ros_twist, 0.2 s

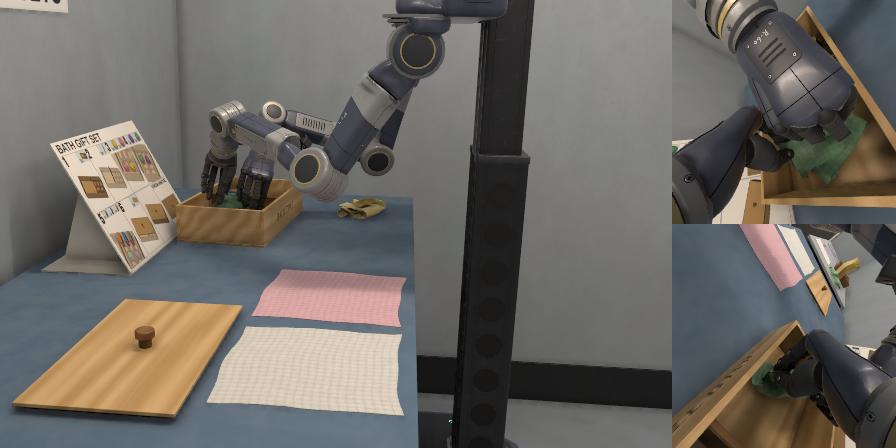R 445 -63 74, 23 4 -97, -17 99 0, 0, tips 15 37 124, 23 51 126, 6 51 126, -13 47 122, -28 49 109. L 531 -48 94, 23 4 -97, -15 99 1, 0, tips 16 -38 124, 22 -53 126, 8 -50 126, -13 -47 122, -27 -48 110. Base. Camera 101 1585 475, 9 -96 -26, -100 -9 2

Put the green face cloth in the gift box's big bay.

right_twist: {linear: {x: 0.015, y: 0.050, z: -0.008}, angular: {x: -0.01, y: 0.19, z: -0.54}}
right_gripper: {position: 0.000}
right_thumb: {thumb_x: 0.000, thumb_y: 0.000, thumb_z: 0.000}
right_index: {index_x: 0.000, index_y: 0.000, index_z: 0.000}
right_middle: {middle_x: 0.000, middle_y: 0.000, middle_z: 0.000}
right_ring: {ring_x: 0.000, ring_y: 0.000, ring_z: 0.000}
right_little: {little_x: 0.000, little_y: 0.000, little_z: 0.000}
left_twist: {linear: {x: 0.028, y: 0.003, z: -0.028}, angular: {x: -0.03, y: 0.20, z: -0.52}}
left_gripper: {position: 0.000}
left_thumb: {thumb_x: 0.000, thumb_y: 0.000, thumb_z: 0.000}
left_index: {index_x: 0.000, index_y: 0.000, index_z: 0.000}
left_middle: {middle_x: 0.000, middle_y: 0.000, middle_z: 0.000}
left_ring: {ring_x: 0.000, ring_y: 0.000, ring_z: 0.000}
left_little: {little_x: 0.000, little_y: 0.000, little_z: 0.000}
cmd_vel: {linear: {x: 0.000, y: 0.000}, angular: {z: 0.00}}
